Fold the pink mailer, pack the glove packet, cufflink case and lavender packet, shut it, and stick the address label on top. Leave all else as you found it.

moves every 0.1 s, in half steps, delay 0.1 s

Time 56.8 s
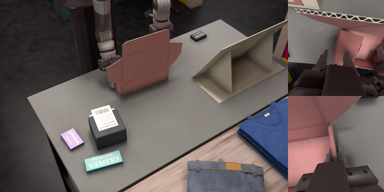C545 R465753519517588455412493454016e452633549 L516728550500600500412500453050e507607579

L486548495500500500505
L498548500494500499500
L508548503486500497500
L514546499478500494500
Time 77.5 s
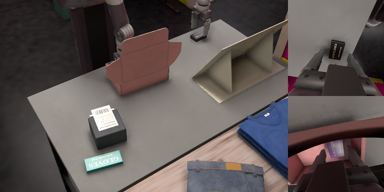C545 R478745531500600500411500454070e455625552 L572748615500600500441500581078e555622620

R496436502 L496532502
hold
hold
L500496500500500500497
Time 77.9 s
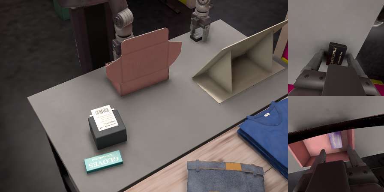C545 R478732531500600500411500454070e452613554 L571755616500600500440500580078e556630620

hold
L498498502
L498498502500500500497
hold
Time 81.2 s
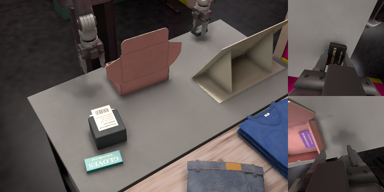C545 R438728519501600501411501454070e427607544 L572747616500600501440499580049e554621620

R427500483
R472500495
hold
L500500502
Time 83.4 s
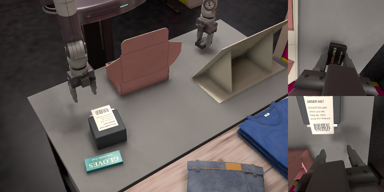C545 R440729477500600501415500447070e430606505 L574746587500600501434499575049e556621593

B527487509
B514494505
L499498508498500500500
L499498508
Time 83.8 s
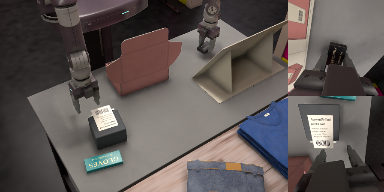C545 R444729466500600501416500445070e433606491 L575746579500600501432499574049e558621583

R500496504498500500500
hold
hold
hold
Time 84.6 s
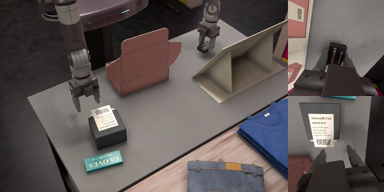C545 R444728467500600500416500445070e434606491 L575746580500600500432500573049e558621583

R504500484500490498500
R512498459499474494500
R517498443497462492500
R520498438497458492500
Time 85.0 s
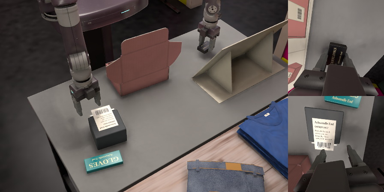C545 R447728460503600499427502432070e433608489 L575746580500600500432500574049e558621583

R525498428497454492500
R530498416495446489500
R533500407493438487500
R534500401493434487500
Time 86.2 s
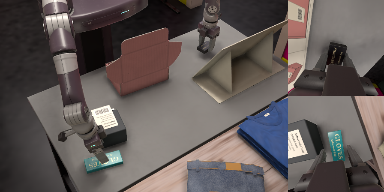C545 R461741422523597508531501405070e432644471 L575746580500600500432500574049e558621583

R498502502
R500528500
R500554500498502498500
R500562500
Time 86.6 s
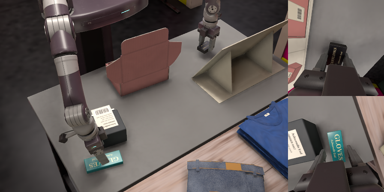C545 R461745422523597508531501405070e432646471 L575746580500600500432500574049e558621583

R498554500
R498532502
hold
hold
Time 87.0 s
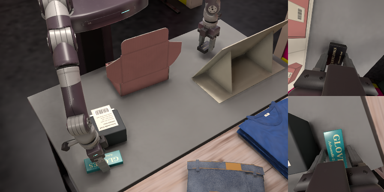C545 R461755421524597507530500405070e432657471 L575746580500600500432500574049e558621583

hold
hold
R500498502500500500497
hold
R498498502500500500497
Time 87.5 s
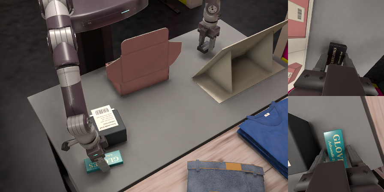C545 R461755422524597507530500405067e432657471 L575746580500600500432500574049e558621583

hold
R498498502500500500497
hold
R500498502500500500497
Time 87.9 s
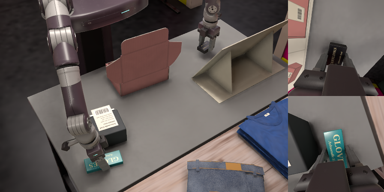C545 R461754422523597507530500405061e432657471 L575746580500600500432500574049e558621583

hold
R498498502500500500497
hold
R498498502500500500497
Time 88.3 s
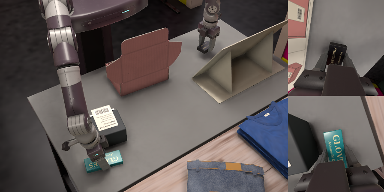C545 R461754422523597507530500405054e432657471 L575746580500600500432500574049e558621583

hold
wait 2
R498464502
R498428502
R498398502498500504500
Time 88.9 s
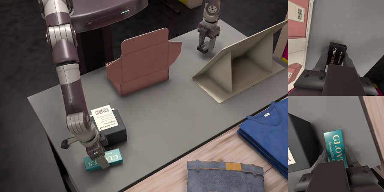C545 R461747422523597507530500405054e432649471 L575746580500600500432500574049e558621583

R497384506497500510500
R497378508497500512500
R495378510497500512500
R490382521497500514500
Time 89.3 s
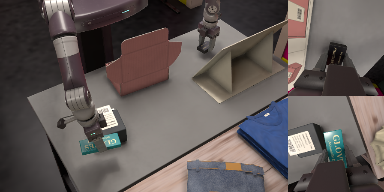C545 R460723423516599504530499404054e434626475 L575746580500600500432500574049e558621583

R484392541497498514500
R475424572499500514500
R464460599499500514500
R459484613497500514500
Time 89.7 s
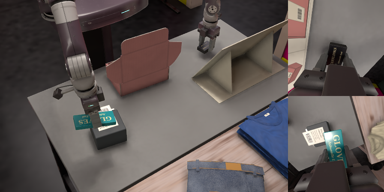C545 R456707437506600501530499405054e433605487 L575746580500600500432500574049e558621583

R461494609499500512500
R475498570501500508500
hold
hold
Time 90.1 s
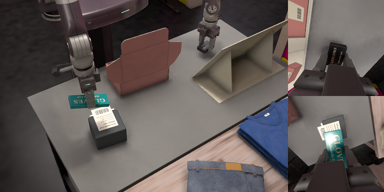C545 R450706452500600499530499405054e432598495 L575746580500600500432500573049e558621583

R498500500
hold
B494502499
B483506497
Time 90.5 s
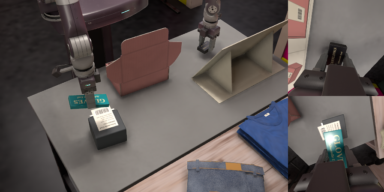C545 R450706452500600500530500405054e432598496 L575746580500600501432499574049e558621584

B470511494
B460515492
B451518491
B445520490
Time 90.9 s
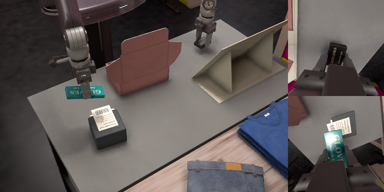C545 R444706469500600500528500404054e426597514 L571746595500600500434500575049e554621599

B442521489
B441521489
B442521490
B447519490
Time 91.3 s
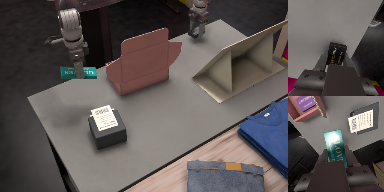C545 R435706496500600500525500403054e419598540 L566746617500600500436500577049e549621621

B454517491
B463513493
B474510495
B486505497
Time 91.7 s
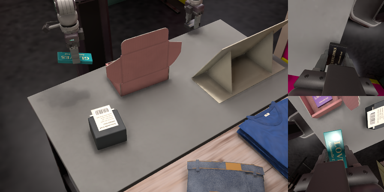C545 R429706513500600500523500403054e415598556 L564746631500600500438500578049e547621634

hold
hold
hold
R498498502
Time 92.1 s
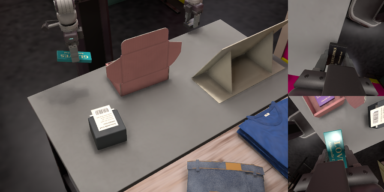C545 R429707514500600500522500402054e414598559 L563746632500600501438499579049e546621637

hold
hold
hold
hold
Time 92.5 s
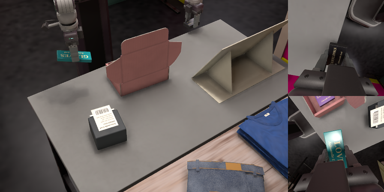C545 R428706515500600500522500402054e414598560 L563746633500600500438500579049e546621637

L477464468500502500500
L454432437500504500500
L443420424500506500500
L441424422500506500500
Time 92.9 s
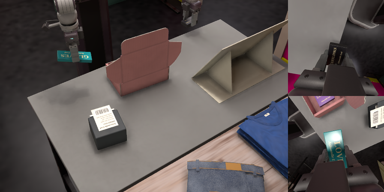C545 R428706514500600500522500402054e414598559 L556735622500600500440500580049e538611629

L440434416500506500500
L438448410500506502500
L435466405500506502500
L433480401498506502500
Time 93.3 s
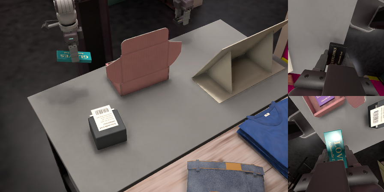C545 R428706514500600500522500402054e414598560 L545725605501600501443500582049e527602620

L429490401498506502500
L429496401
L429500399498504502500
L429498399498506502500
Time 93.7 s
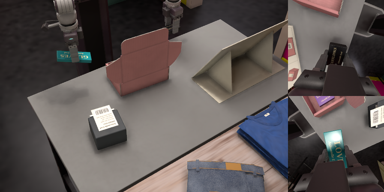C545 R428706514500600500522500402054e414598560 L529723580501600501447500585049e512602604

L429498401498506502500
L431498399498506500500
L431502399498506500500
L431508401498506502500
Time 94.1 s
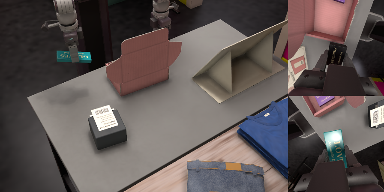C545 R428706514500600500522500402054e413598560 L514724558501600501451500587049e501607593

L435528407498506502500
L445546420498506502500
L466534453
L487512485
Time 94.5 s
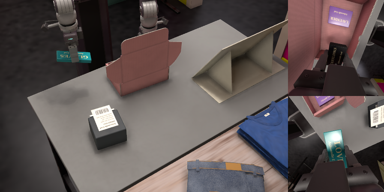C545 R428706514500600500522500402054e413598560 L503731542500600501454499589049e494618584

hold
hold
hold
hold
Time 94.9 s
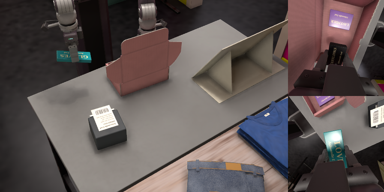C545 R428706514500600500522500402054e413598560 L503731542500600500454500589049e494619584

L502500500
L504498500
hold
hold
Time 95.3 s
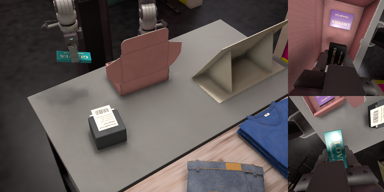C545 R428706514500600500522500402054e413598560 L503731541500600500454500589049e494619584

hold
L500540502
L500578502
L502588504
L502580502
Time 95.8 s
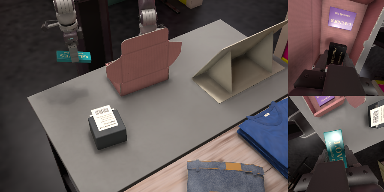C545 R428706514500600500522500402054e413598560 L503742541500600500454500589049e495630581

L500562502
L500544504
L500522504
L500506504500500500513
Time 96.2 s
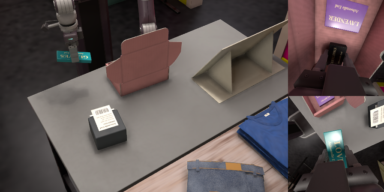C545 R428706514500600500522500402054e413598560 L503753542500600500454500589049e495638580

hold
L500500500
hold
hold
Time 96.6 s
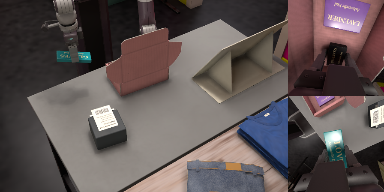C545 R428706514500600500522500402054e413598560 L503755542500600500454500589062e495639580

hold
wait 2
L500496504
hold
hold
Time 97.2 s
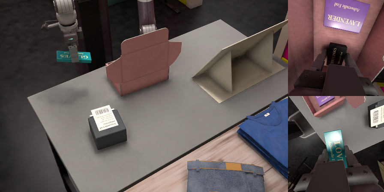C545 R428706514500600500522500402054e413598560 L503754542500600500454500589062e495639580

hold
R548516521501494494500 L500454502
R599534538503488490500 L500410502
R618542545505486488500 L502392502
R618542545505486486500 L505394507500496500500
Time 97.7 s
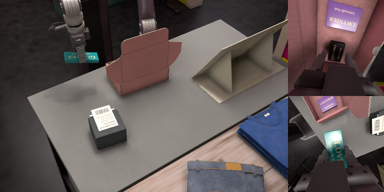C545 R441711519504600502527501404054e422602559 L503742542500600500454500589062e495625582

R618544545503486486500 L521404530502478502500
R618542545503486486500 L539418556502458504497
R618542547505486486500 L554428567502446504500
R618542547506486484500 L564434564504442504497
